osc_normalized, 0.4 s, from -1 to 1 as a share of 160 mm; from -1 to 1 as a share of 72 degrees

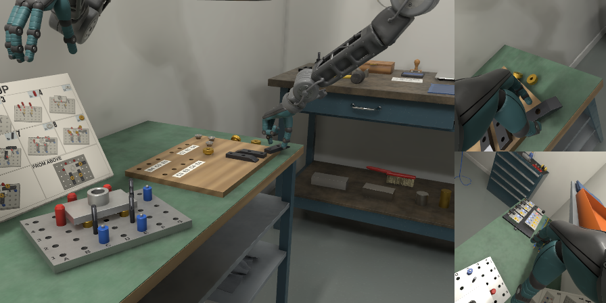R 634 -48 370, 0 0 -100, 100 0 0, 96, tips 15 -12 123, 21 106 124, 4 106 125, -13 107 122. L -21 200 42, -1 -2 -100, 40 92 -2, 22, tips 15 -21 124, 15 -73 125, 6 -43 74, -10 -40 66. Base. Camera 1303 565 471, -88 -35 -32, -38 93 1

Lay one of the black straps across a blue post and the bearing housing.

[0.000, 0.000, 0.000, 0.000, 0.000, 0.000, -1.00, 0.000, 0.000, 0.000, 0.000, 0.000, 0.000, 0.000, 0.000, 0.000, 0.000, 0.000, 0.000, -0.002, -0.002, -0.059, 0.000, 0.000, 0.000, 0.74, 0.001, -0.014, 0.000, 0.001, 0.016, 0.000, 0.000, 0.000, 0.000, 0.000, 0.000, 0.000, 0.000, 0.000, 0.000]
